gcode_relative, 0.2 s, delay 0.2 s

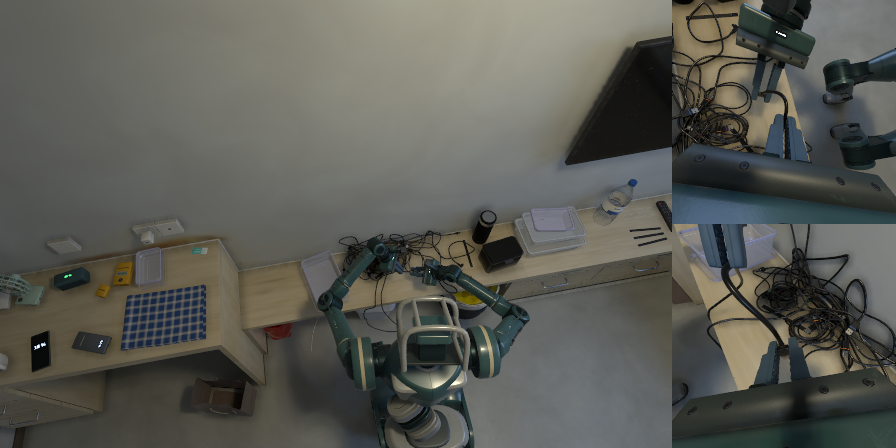R 498 -67 103, 40 68 -61, 92 -31 25, 14. L 475 2 185, -20 -50 -85, -93 37 0, 4. Base. Camera -318 226 1998, 51 2 -86, -8 -99 -7

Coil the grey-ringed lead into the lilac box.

T1 G91 G1 X-18.2 Y-13.2 Z-15.1 A-11.9 B7.9 C-5.8 S0.3
T2 G91 G1 X-4.2 Y-4.1 Z-42.6 A2.2 B-1.0 C0.0 S0.3
